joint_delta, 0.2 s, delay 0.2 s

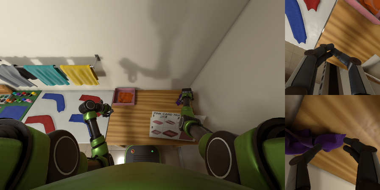R joints 19 24 54 -24 -44 -141, 618 -437 71, 0 0 -100, -70 71 0, 55, tips 0 -37 145, 12 35 147, -12 35 147. L joints 24 -11 122 41 -103 103, 396 281 222, 5 2 -100, 42 -91 0, 0, tips 0 3 144, 12 -4 146, -12 -4 146. Torso joints 769. Base. Head 0 57. Camera 103 -1 981, 54 0 -84, 0 -100 0

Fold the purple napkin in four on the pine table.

R499535398481567518501t500501500i500500500m500500500 Lt500499500i500501500m500500499 B500500500
